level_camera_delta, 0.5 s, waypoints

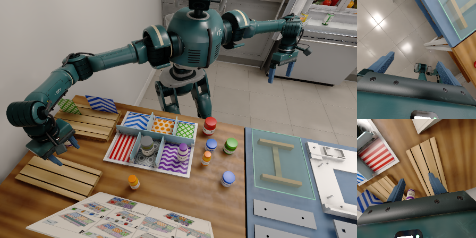R -356 549 276, 0 100 0, -46 0 -89, 61. L 505 526 686, 13 95 -26, -89 0 -46, 110. Base. Camera 710, 3 78 62, 100 -3 0

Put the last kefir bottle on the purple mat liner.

R500500500500500500500 L500500500 B504519375
